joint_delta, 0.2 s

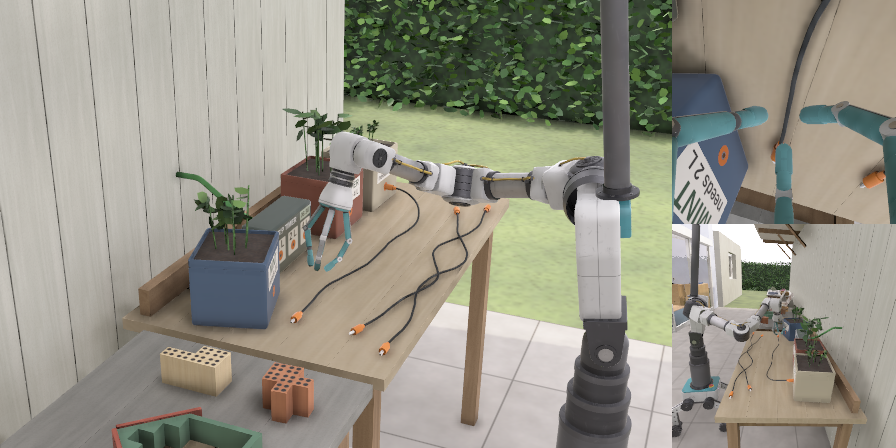R joints 77 31 -54 100 77 -94 -96, 688 -54 908, 16 34 -92, -91 41 -1, 32, tips 0 -23 199, 19 11 200, -19 11 200. Torso joints 246. Base. Camera 123 1872 1871, 24 -89 -39, -96 -27 1

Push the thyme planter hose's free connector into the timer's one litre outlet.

R514424470435493514428501i500500500m500500500 B500500500
